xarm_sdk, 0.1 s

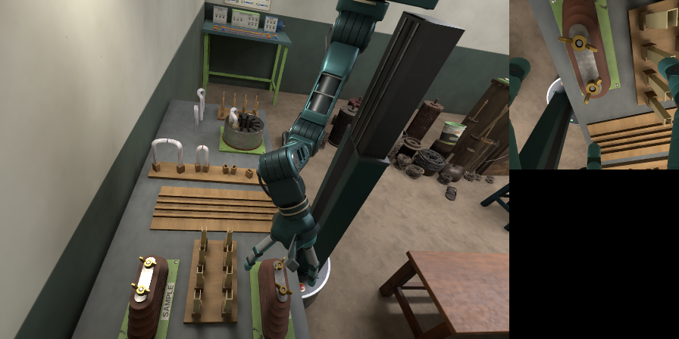R 185 512 174, 0 0 -100, 83 -56 -1, 148, tips 0 -84 152, 73 42 152, -73 42 153. Base. Camera 299 848 699, -2 -77 -64, -98 -10 16
arm.set_servo_cartesian([185.4, 511.5, 174.1, -179.7, 0.0, 55.8])
arm.set_gripper_position(850)
arm.move_thumb(0.0, -84.4, 152.1)
arm.move_index(72.6, 41.9, 152.4)
arm.move_middle(-72.9, 42.1, 152.6)
base.move(0.0, 0.0, 0.0)

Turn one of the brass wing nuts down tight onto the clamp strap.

arm.set_servo_cartesian([196.6, 514.7, 181.0, -179.7, 0.0, 54.8])
arm.move_index(72.5, 42.2, 152.7)
arm.move_middle(-71.8, 41.7, 152.3)
base.move(-0.1, 0.0, 0.0)
